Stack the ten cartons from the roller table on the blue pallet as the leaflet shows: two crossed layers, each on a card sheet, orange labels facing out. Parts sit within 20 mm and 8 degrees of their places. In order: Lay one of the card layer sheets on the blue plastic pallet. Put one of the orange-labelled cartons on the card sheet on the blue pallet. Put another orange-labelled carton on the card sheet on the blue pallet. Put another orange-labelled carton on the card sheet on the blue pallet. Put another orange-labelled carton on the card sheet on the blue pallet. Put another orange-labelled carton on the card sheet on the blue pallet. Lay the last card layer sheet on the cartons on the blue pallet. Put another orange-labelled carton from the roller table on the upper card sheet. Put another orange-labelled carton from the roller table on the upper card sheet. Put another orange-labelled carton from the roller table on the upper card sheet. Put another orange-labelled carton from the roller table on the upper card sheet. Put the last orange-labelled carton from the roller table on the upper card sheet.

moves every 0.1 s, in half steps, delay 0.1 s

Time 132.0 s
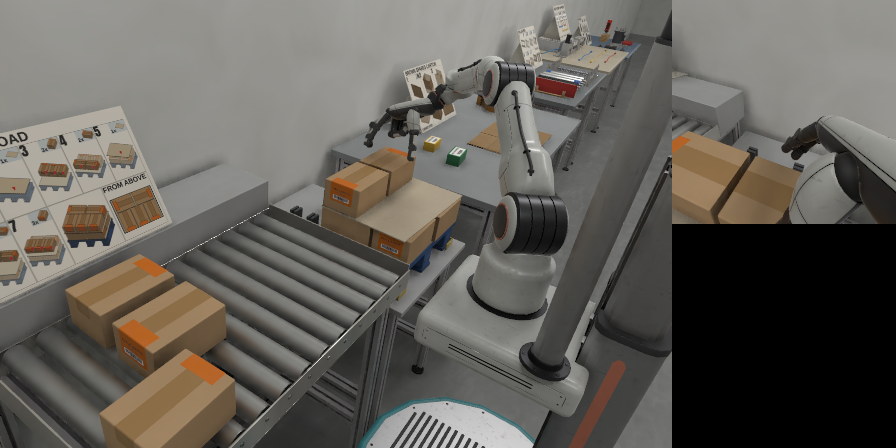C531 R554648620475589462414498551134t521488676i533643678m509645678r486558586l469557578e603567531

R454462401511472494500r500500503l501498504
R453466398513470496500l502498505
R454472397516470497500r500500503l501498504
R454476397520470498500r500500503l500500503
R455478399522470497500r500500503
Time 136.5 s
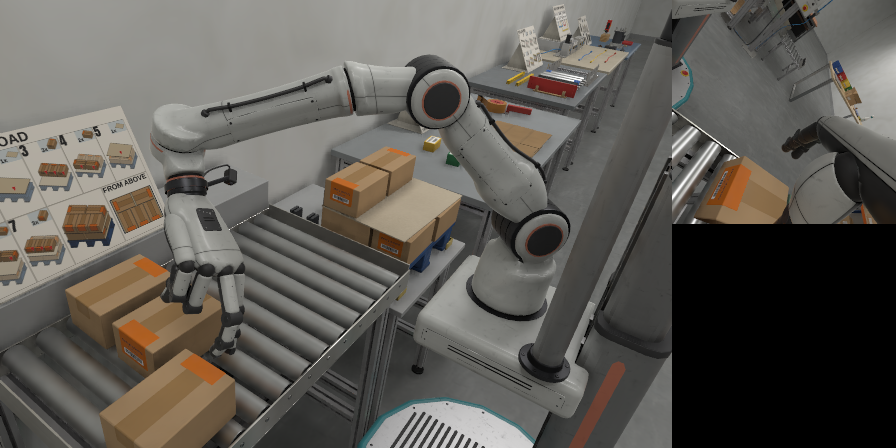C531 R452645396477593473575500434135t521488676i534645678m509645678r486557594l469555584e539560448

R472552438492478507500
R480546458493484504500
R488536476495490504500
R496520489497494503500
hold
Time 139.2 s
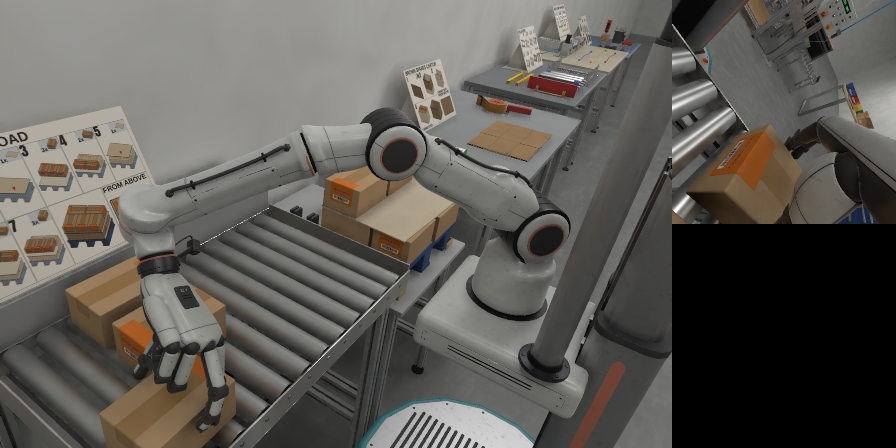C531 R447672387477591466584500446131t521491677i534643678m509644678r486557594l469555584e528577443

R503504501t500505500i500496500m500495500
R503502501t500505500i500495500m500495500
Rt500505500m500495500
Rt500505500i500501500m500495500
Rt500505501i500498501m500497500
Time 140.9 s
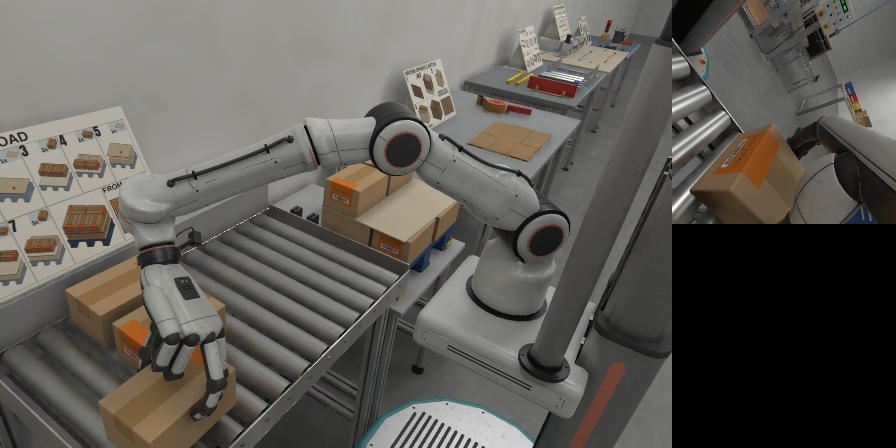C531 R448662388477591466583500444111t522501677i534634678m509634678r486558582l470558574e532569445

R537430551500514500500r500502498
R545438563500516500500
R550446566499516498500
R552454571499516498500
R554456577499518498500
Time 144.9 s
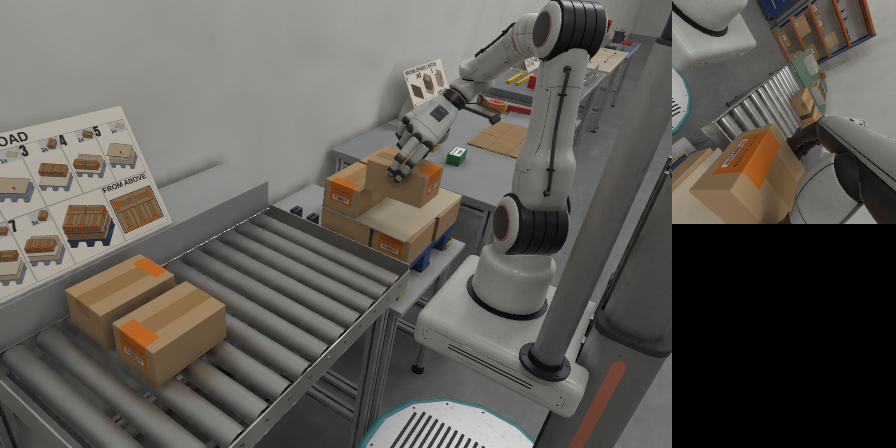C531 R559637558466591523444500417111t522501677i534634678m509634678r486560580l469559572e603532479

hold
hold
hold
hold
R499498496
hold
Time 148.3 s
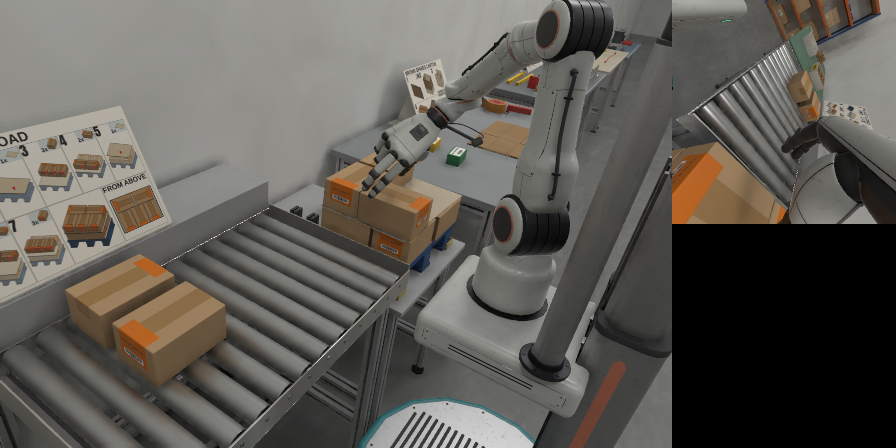C531 R541644549464587534433501426131t522490676i534643678m509643678r486557590l470556580e603530468

R405484453498512513500r500500503l501500502
R403488453494512514500r500500502l501500503
R404488455494510514500
R404488457494510513500
R404490455492512513500
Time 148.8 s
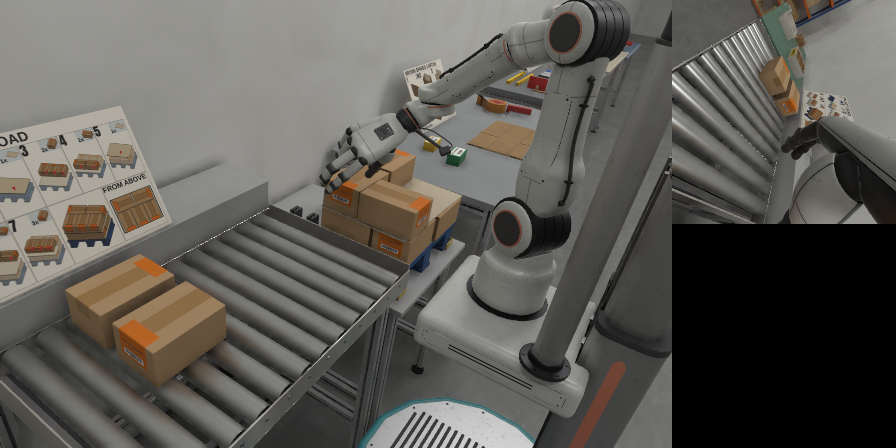C531 R514640538461584537425494435131t522491676i534643678m509643678r486557594l470556584e603530462

R404494455489514512500
R404494455487514512500
R402494456487514512500
R403494453487516511500
R405496453486518509500
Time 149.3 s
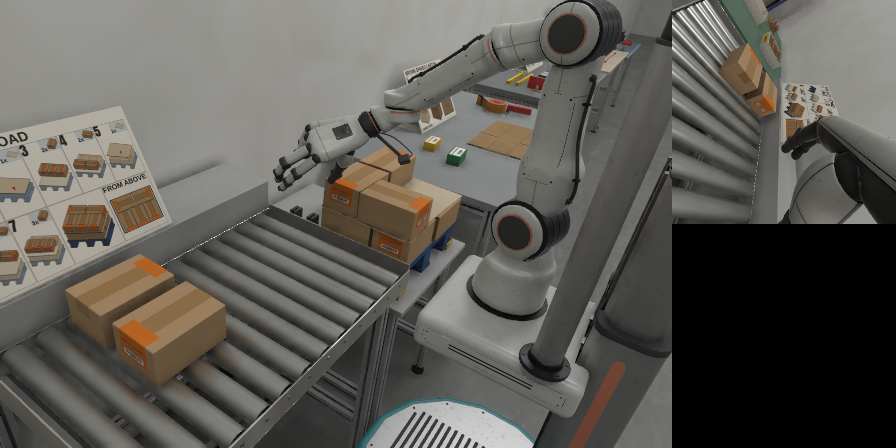C531 R488639526460585534417482448131t522491676i534643678m509643678r486557594l470556584e599530464

R406494450483518507500
R408496448483520507500
R408496443483522505500
R412498440480524504500
R413498438478526505500
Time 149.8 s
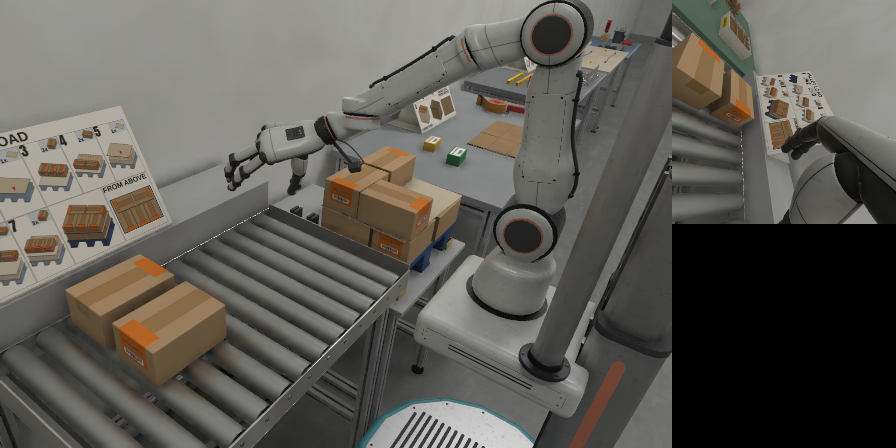C531 R462639512465589529408474470131t522491676i534643678m509643678r486557594l470556584e590531467

R418500434478526503500
R424500434477526501500
R428500433477528501500
R433500435479526498500
R441502441479524498500
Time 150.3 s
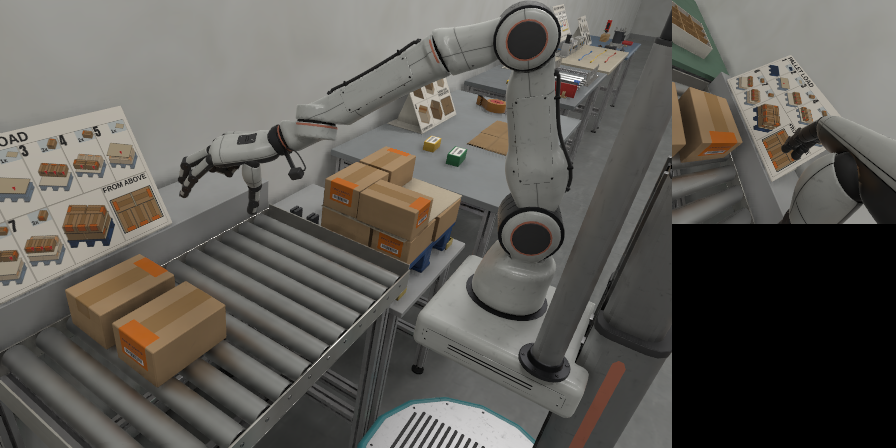C531 R441641493472594518404472501131t522491676i534643678m509643678r486557594l470556584e577534465

R448500449480522498500
R451502451480522498500
R444504442480524496500
R438508436477524495500
R436512437475524495500
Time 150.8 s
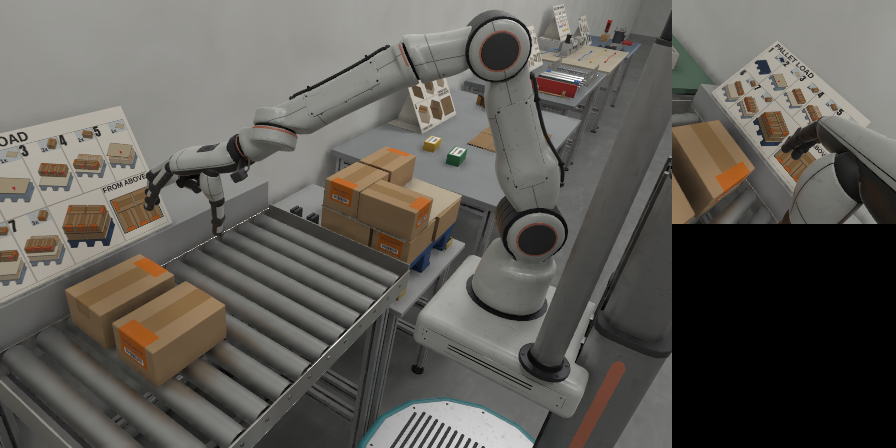C531 R426643476480598505406479528131t521491676i534643678m509643678r486557594l470556584e563540462

R436518439475526495500
R435524441478524497500
R436528445480522496500
R441532454480518496500
R453532465484514497500
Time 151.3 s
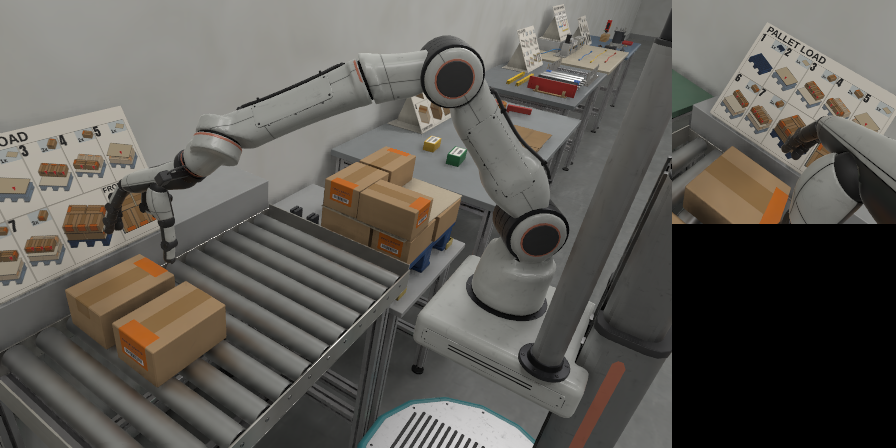C531 R408650459486598487415494552131t521491676i534643678m509643678r486557594l470556584e544553457

R468530479489510499500
R482520489494508500500
R495508497
R502498499499500503500
hold
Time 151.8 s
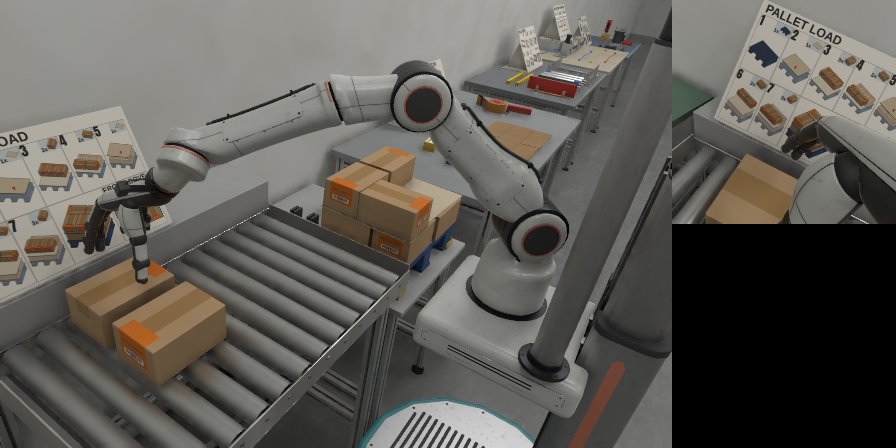C531 R402656454487597481419500558131t521491676i534643678m509643678r486557594l470556584e539559456

hold
R503514503
R506534504501500502500
R508548504
R504548501
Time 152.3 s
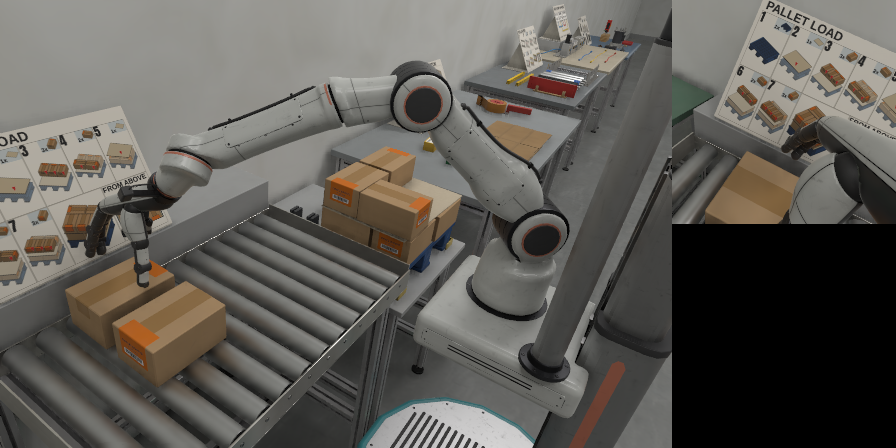C531 R402662455486597481418500558131t521491676i534643678m509643678r486557594l470556584e538560456

R503544501
R503534501
R504518501
hold
R502496499
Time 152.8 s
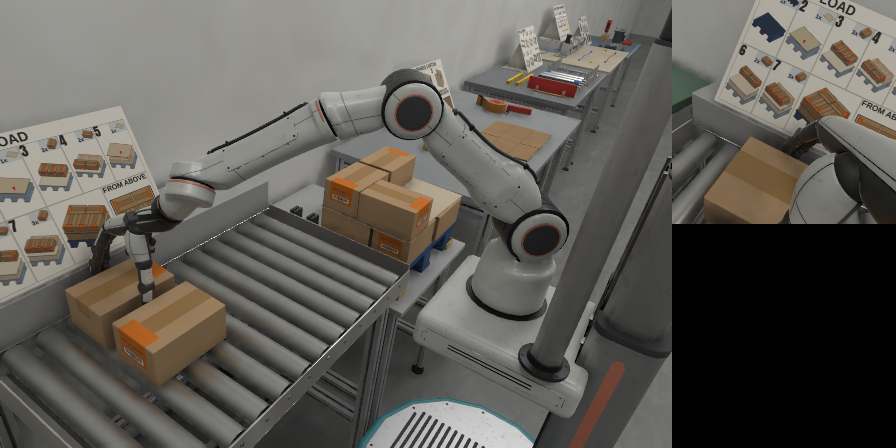C531 R403671455486597481419500558131t521491676i534643678m509643678r486557594l470556584e535563456

hold
R503500501t500504500i500497500m500496500
R503504501t500506500i500494500m500494500
R503508501t500506500m500494500
R502508499t500506500i500498500m500494500
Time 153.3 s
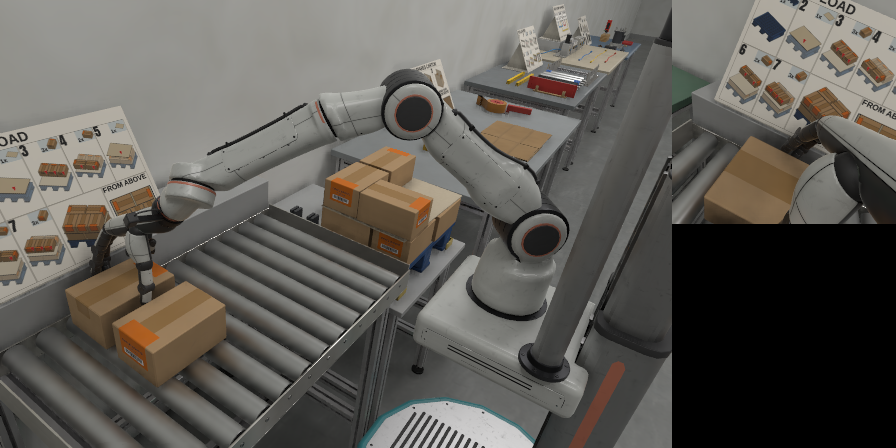C531 R403672455486597481419499558122t522496676i534638678m509639677r486557594l470556584e535564456

R504506501t500506500i500501500m500499500
Rt500502500
Rt500512501i499492501m500493500r500500498l500500499
R502500499t500524501i499484502m500485500r500500496l500500496
Rt500535500i499480502m500480500r500500496l501501496
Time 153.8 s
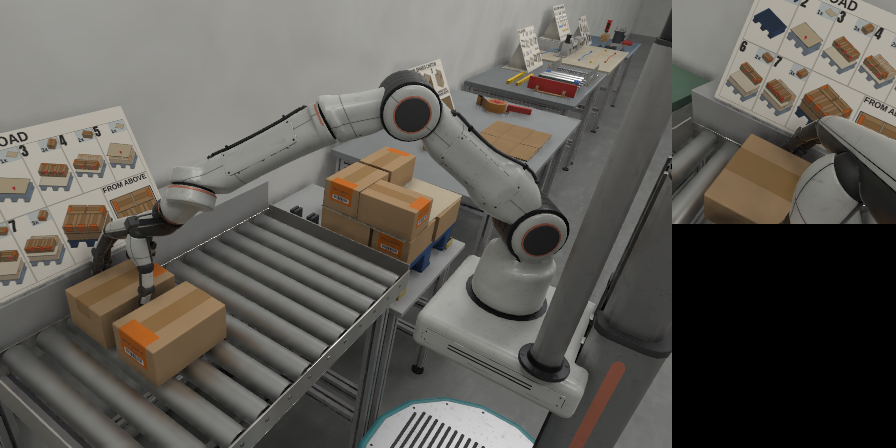C531 R403673455486597481418499558116t522500676i534637678m509637677r486557593l470556584e535564456

Rr500500496l501501496
Rt501535499i499481501m500481499r500500496l501501497
Rr500500496l501501497
Rr500501496l500501497
Rr500501496l500501497
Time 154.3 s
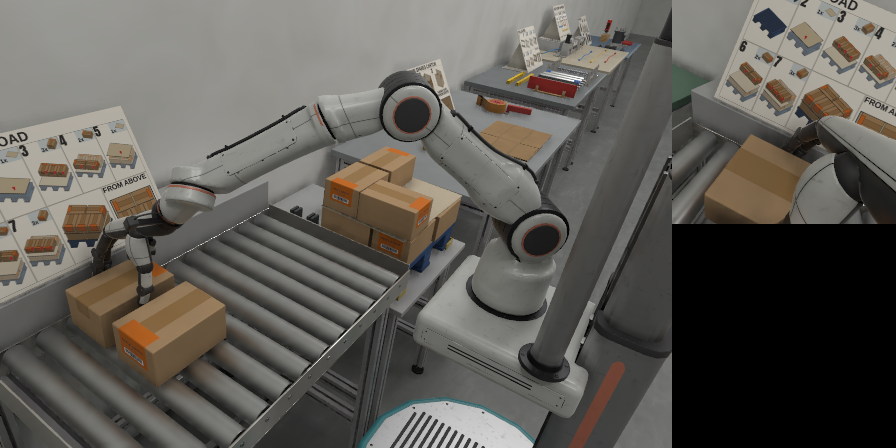C531 R402673455486597481419500558111t522502677i534635678m509635677r486557586l470557577e535564456

R504496501
R504490501r500501496l500501497
R503472501
R503450501
R511428509499502503500r499502498l500501499
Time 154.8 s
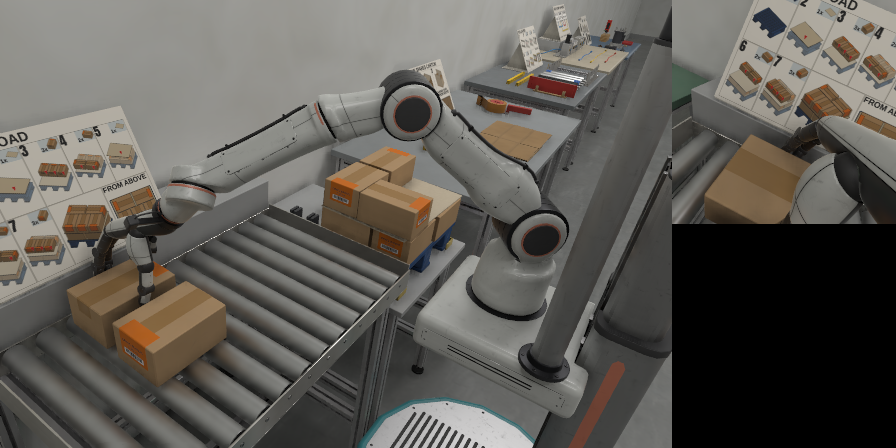C531 R403670455486597481419500558111t521502677i534635678m509635678r486558581l469559573e536562456

R528420521498506501500
R550428539500510500500
R568440556500514500500t502535499m499482499r500502499
R576454568500518500500
R575458570499520498500
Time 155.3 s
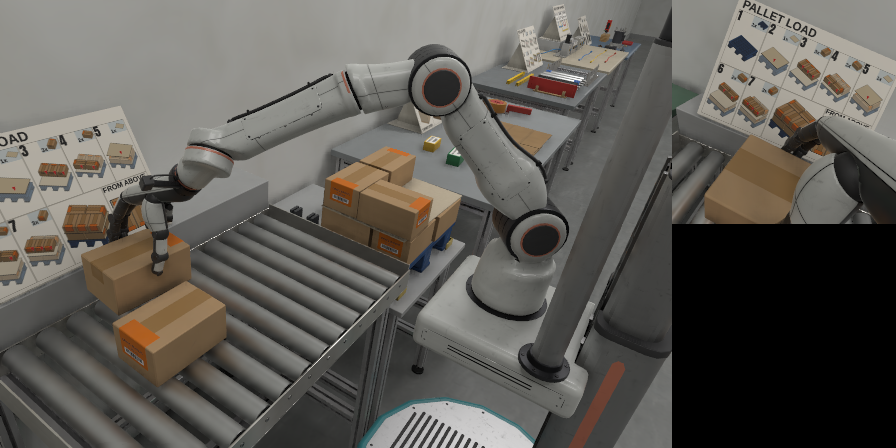C531 R414653464483597482424499565111t521502677i534635678m509635678r486561579l469560572e551548459

R574464575501520497500
R573466577501520497500
R572468580499522498500
R570468581499522498500
R570472581501522497500
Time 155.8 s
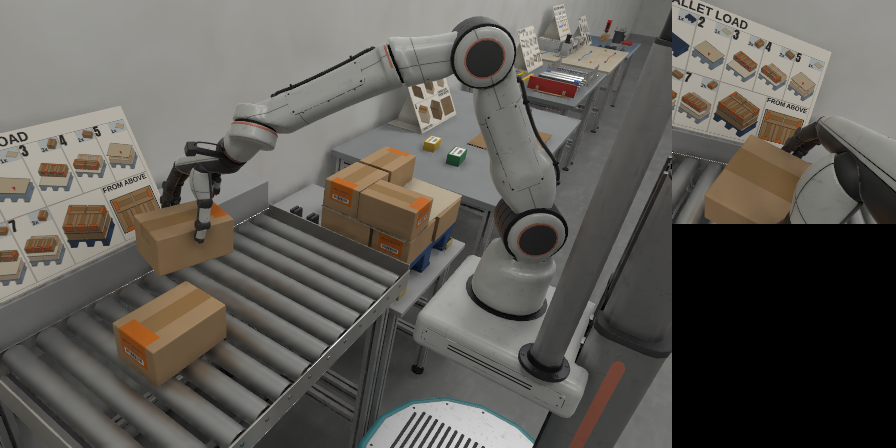C531 R433645485479597485439499579111t521502677i534635678m509635678r486561579l469560572e566538463

R570472582501524497500
R573474584501526497500
R572474582501524497500
R574476579501524497500
R576478579501526497500
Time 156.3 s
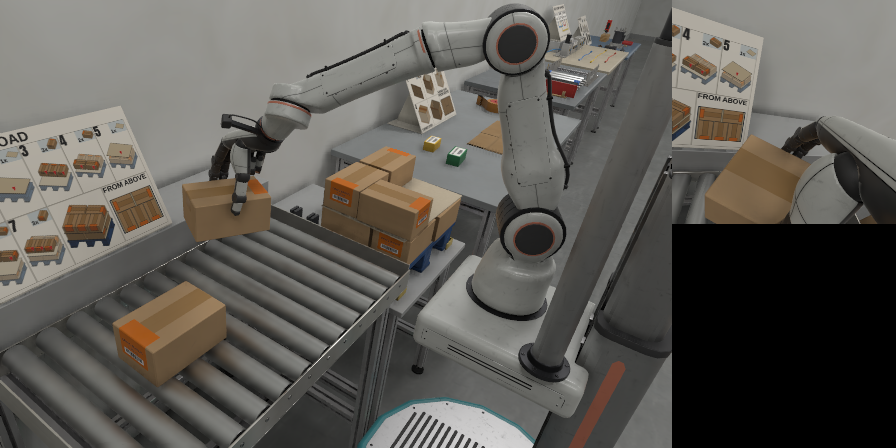C531 R451638507477597490457499590111t521502677i534635678m509635678r486561579l469560572e579534465

R581478577501526497500
R582478572502526499500
R583480570502526499500
R585482567499526498500
R590482566499524498500
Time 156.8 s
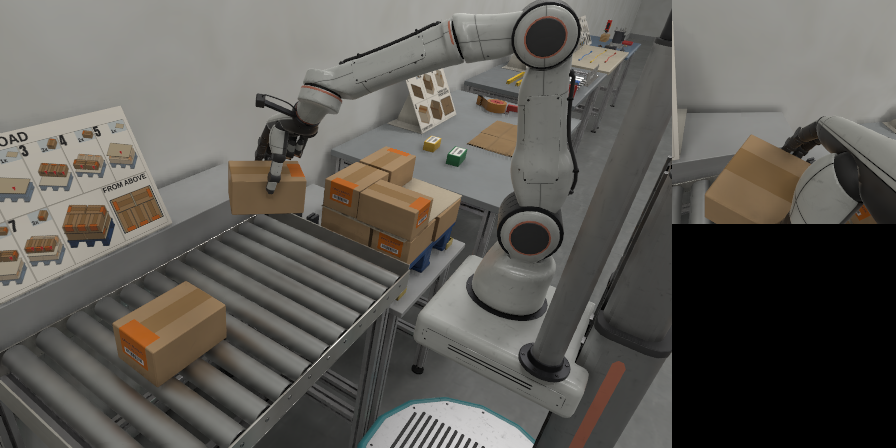C531 R473634527475597496480499598111t521502677i534635678m509635678r486561579l469560572e591531465

R591484561501524497500
R592486557501524497500
R595486556501524497500
R597486555501524497500
R597486553501524497500
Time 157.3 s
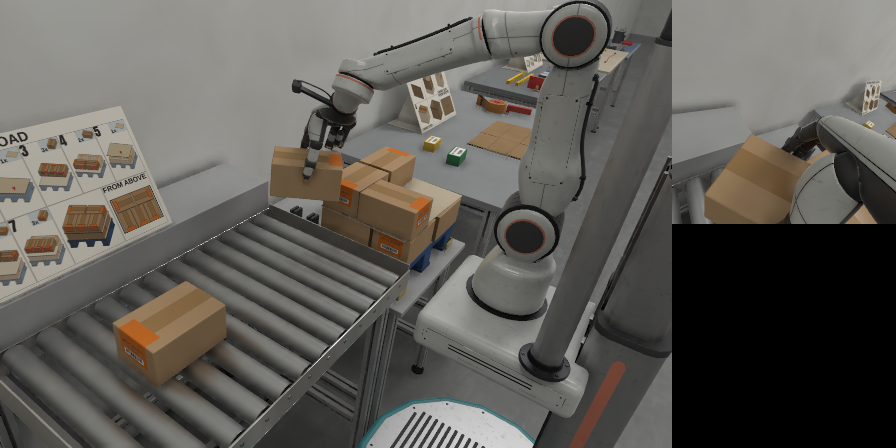C531 R497630543475597500502500600111t521502677i534635678m509635678r486561579l469560572e603530461

R598488551501522497500
R600490550501522497500
R599492548501522497500
R599492548501522497500
R599492548501520497500
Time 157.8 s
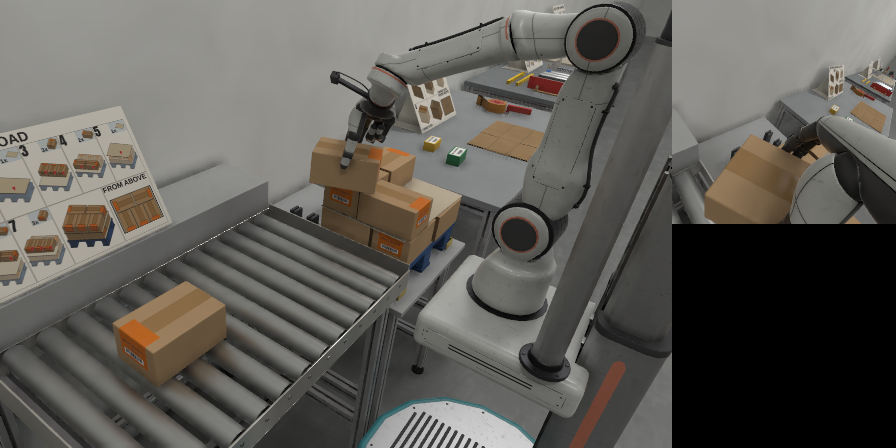C531 R524628557476597505522500598111t521502677i534635678m509635678r486561579l469560572e610530454

R599494546501520497500
R599494548503520497500
R597496547503520497500
R596498549501520497500
R596502551501520497500
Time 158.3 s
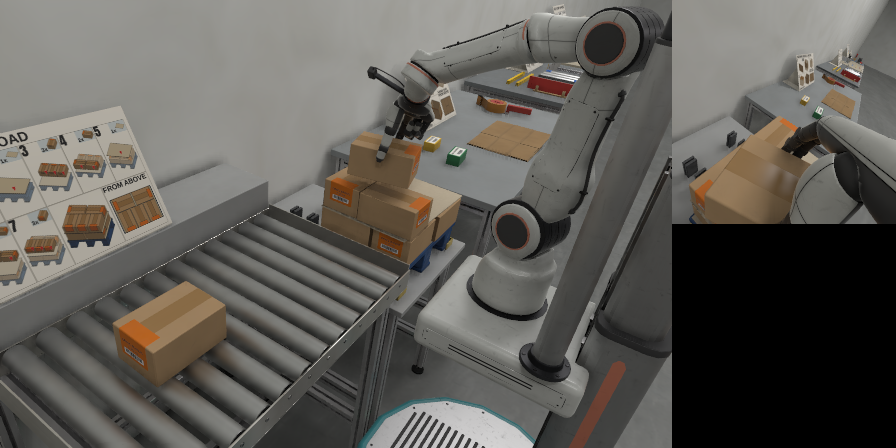C531 R550628570477597509539500592111t521502677i534635678m509635678r486561579l469560572e611530450

R595506554501518497500
R593508554501518497500
R587514554503518497500
R575522550503516497500
R556526537503512497500
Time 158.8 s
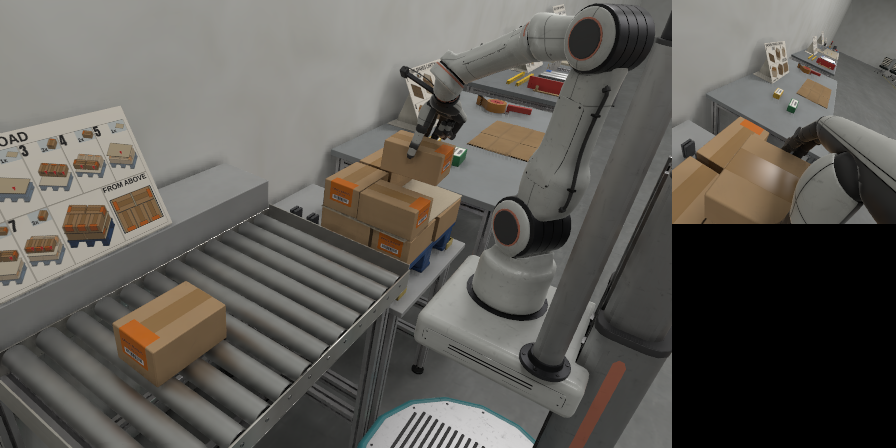C531 R574632584479597512553500585111t521502677i534635678m509635678r486561579l469560572e606530455

R533522523503508497500
R516510510
hold
hold
hold
